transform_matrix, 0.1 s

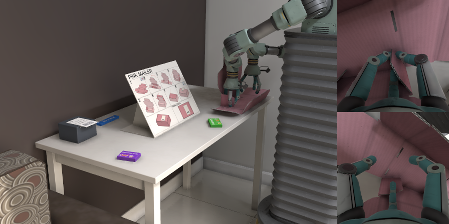R 467 -179 817, 0 0 -100, -12 99 0, 85, tips 0 -49 147, 42 24 147, -46 27 147. L 482 32 776, 2 0 -100, -36 93 0, 1, tips 0 15 145, 5 2 145, -5 2 145. Base. Camera -510 1855 1373, 59 -75 -30, -79 -62 0
right matrix: -0.993 -0.118 0.003 0.467 -0.118 0.993 0.001 -0.179 -0.003 0.001 -1.000 0.817; gripper: 0.085; thumb: 0.000 -0.049 0.147; index: 0.042 0.024 0.147; middle: -0.046 0.027 0.147
left matrix: -0.932 -0.361 0.016 0.482 -0.361 0.932 0.001 0.032 -0.015 -0.004 -1.000 0.776; gripper: 0.001; thumb: 0.000 0.015 0.145; index: 0.005 0.002 0.145; middle: -0.005 0.002 0.145
base: 0.000 0.000 0.000

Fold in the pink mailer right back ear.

right matrix: -0.993 -0.119 -0.001 0.473 -0.119 0.993 0.003 -0.169 0.001 0.003 -1.000 0.816; gripper: 0.091; thumb: 0.000 -0.050 0.147; index: 0.043 0.025 0.147; middle: -0.053 0.031 0.146
left matrix: -0.932 -0.364 -0.001 0.481 -0.364 0.932 -0.003 0.034 0.002 -0.003 -1.000 0.761; gripper: 0.010; thumb: 0.000 0.000 0.138; index: -0.017 0.010 0.131; middle: 0.017 0.010 0.131
